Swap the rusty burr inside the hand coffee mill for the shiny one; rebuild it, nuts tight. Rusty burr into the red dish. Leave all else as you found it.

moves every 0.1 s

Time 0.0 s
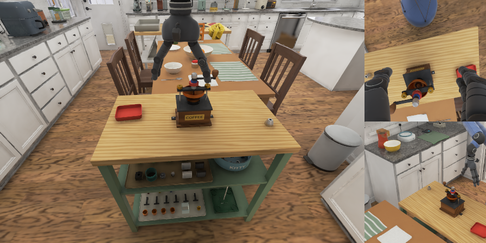C539 R499563386500600500402500520152t500408677i515590678m485590678e585461317 E512539

R499499499
R499495499
R499489499e494492493
R498483499e489484486
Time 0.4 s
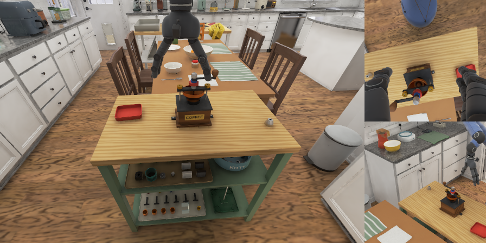C539 R499560386500600500402499520152t500408677i515590678m485590678e585459315 E512539

R498480499e489484485
R499483499e493490491
R499491499
R499496500
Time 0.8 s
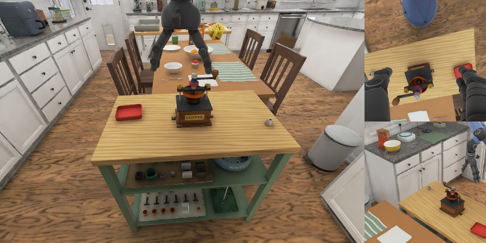C539 R499555386500600500402499520152t500408677i515590678m485590678e582454311 E512539

hold
hold
hold
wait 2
R497498498
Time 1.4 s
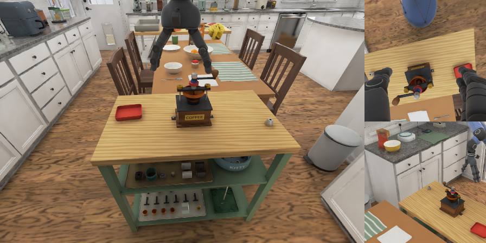C539 R499555386500600500402499520152t500408677i515590678m485590678e582454310 E512539

hold
hold
hold
B501501500
B504509500
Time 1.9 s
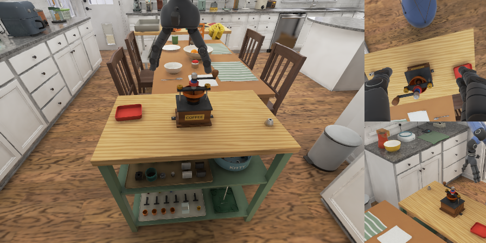C539 R498555386499600500402499520152t500408677i515590678m485590678e581454310 E512539

B509523500
B515537499
B518546499
B520549500
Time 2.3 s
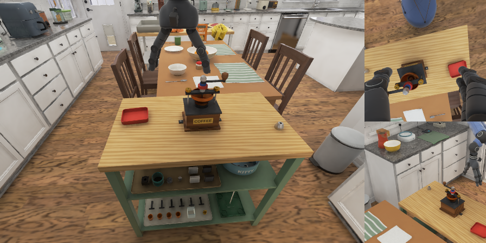C539 R497555387500600500402499520152t500408677i515590678m485590678e580454311 E512539

B519547500
B515539500
B510525500
B505511500
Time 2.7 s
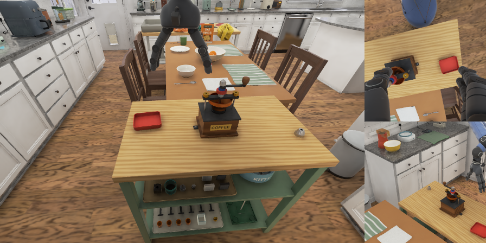C539 R499555386500600500402500520152t500408677i515590678m485590678e583454309 E512539

hold
hold
hold
hold
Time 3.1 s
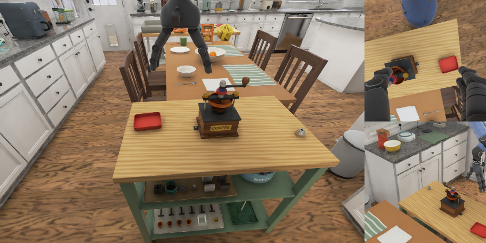C539 R498555386499600500402499520152t500408677i515590678m485590678e581454310 E512539

hold
hold
hold
E497500
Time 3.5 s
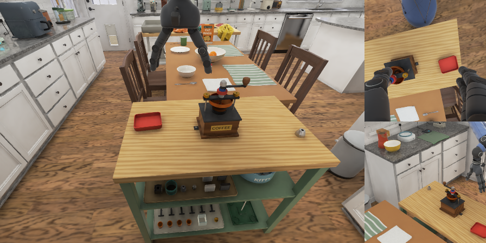C539 R498555386500600500402500520152t500408677i515590678m485590678e582454310 E512539

E481499
E459497
E443496
E447496
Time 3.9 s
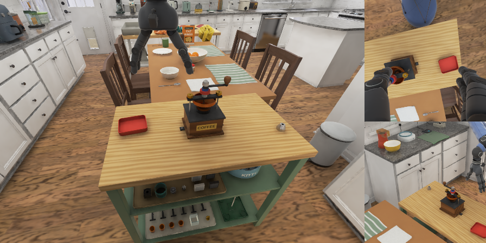C539 R478555384499600500400499507152t500408677i515590678m485590678e570454320 E504538

hold
hold
hold
hold
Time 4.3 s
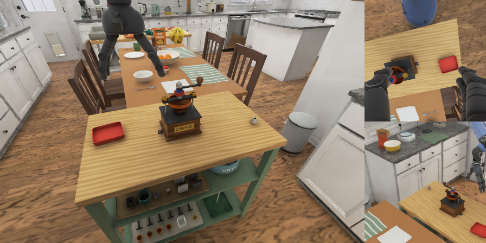C538 R460555381499600500400499495152t500408677i515590678m485590678e559455328 E498538

hold
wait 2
R503501501500503500500t500507500i500493500m500493500
R508502505500508500500t500512500i500488500m500488500
R513503508500512500500t500511500i500489500m500489500
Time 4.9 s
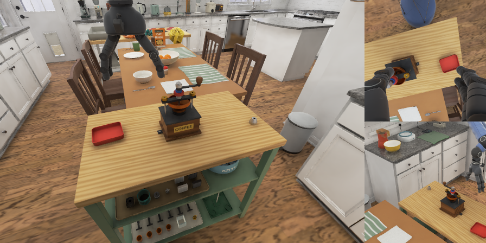C538 R461556381499600500400499498150t500413677i515586679m485586679e561455329 E497538

R517502511500515500500t500509499i500490499m500490499
R518502511500516499500t500507499i500489499m500489499
R518502511500516499500t500506500i500489500m500489500e510505504
R517501511501516499500t500506500i500488500m500488500e509499499
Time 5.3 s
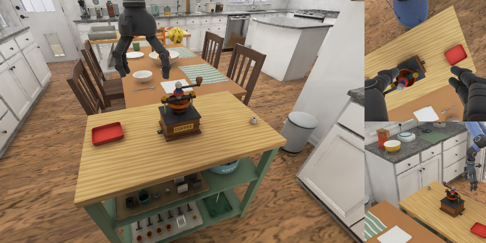C538 R469557387500600500403500523120t500426677i515569678m485569678e566458331 E497538

R518500511501517500500t500507500i500488500m500488500e508496495
R518499511500517500500t500508500i500488500m500488500e508499497
R519500512500516500500t500508500i500488500m500488500e510504502
R518499512500516500500t500509500i500488500m500488500
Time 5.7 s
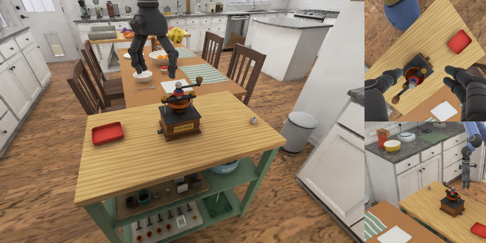C538 R477557392499600500412500547097t500435677i515554678m485554678e570457330 E497538

R518500512500516499500t500509500i500488500m500488500
R518500511500516499500t500510500i500488500m500488500
R518500511501516499500t500510500i500488500m500488500e508500500
R518501511501516500500t500510500i500488500m500488500e505495495
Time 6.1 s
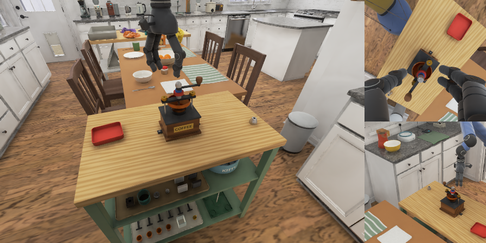C538 R486558398500600500426500567071t500446677i515540678m485540678e575459331 E497538

R518501510500516500500t500512500i500489500m500489500e506499498
R517504510500516500500t500512500i500495500m500495500
R517507511500515499500t500512500i500497500m500497500
R512510508500511499500t500512500
